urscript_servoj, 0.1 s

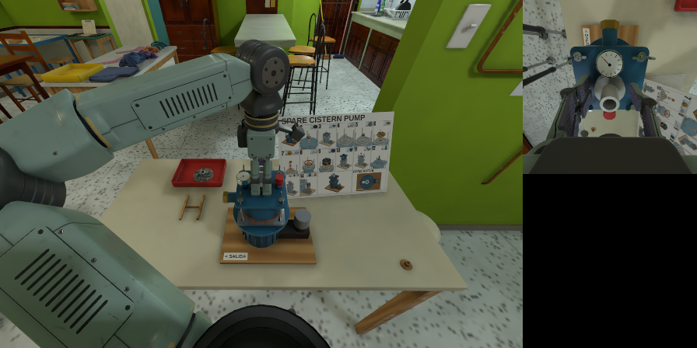R joints -68 114 66 119 58 97 32, 590 1 254, 0 0 -100, 100 0 0, 62. Torso joints 620. Base. Head 0 43. Camera 239 0 595, 73 0 -68, 0 -100 0
servoj([-1.1802, 1.9850, 1.1602, 2.0765, 1.0078, 1.6965, 0.5536])
rq_move(123)
set_torso([0.620])
set_base([0.000, 0.000, 0.0000])
set_head([0.0009, 0.7510])

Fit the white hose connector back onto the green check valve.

servoj([-1.1814, 1.9952, 1.1405, 2.0573, 0.9913, 1.7154, 0.5605])
set_base([0.000, 0.000, 0.0003])
